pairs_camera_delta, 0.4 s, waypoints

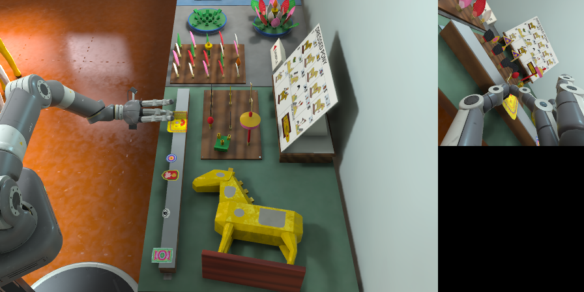R -201 -127 1649, 99 2 15, 16 -7 -99, 0, tips 0 -15 176, 30 102 174, 0 5 178, -30 95 176. Base. Camera 1266, -1 -63 -78

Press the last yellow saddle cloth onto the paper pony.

position x=-3 y=-13 z=-43 rotation rx=-1.1 ry=+0.9 rz=-0.1 thumb thumb_x=+0 thumb_y=+17 thumb_z=-7 index index_x=+0 index_y=+6 index_z=-4 middle middle_x=+0 middle_y=-19 middle_z=-11 ring ring_x=+0 ring_y=+0 ring_z=+0 | base forward=+0 left=+0 turn_left=+0.0
